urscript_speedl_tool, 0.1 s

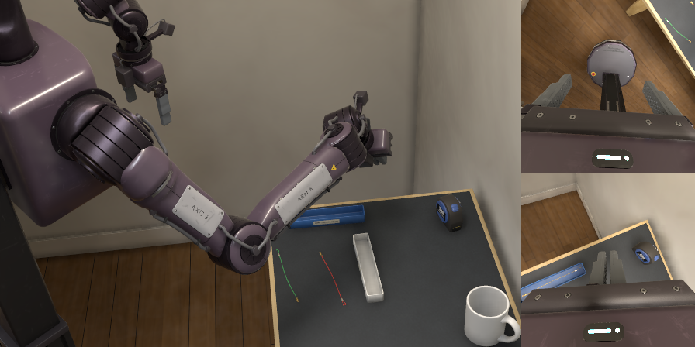R 148 1156 1332, 38 82 43, 91 -27 -30, 6. L -327 961 1324, 0 100 0, 68 0 -74, 110. Camera 2134, -6 66 75, 100 10 0

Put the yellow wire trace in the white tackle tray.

speedl(in_tool([0.015, -0.053, 0.078, -0.19, -0.50, 1.27]), a=5) # right
rq_move(237) # right
speedl(in_tool([0.000, 0.000, 0.000, 0.00, 0.00, 0.00]), a=5) # left
rq_move(0) # left
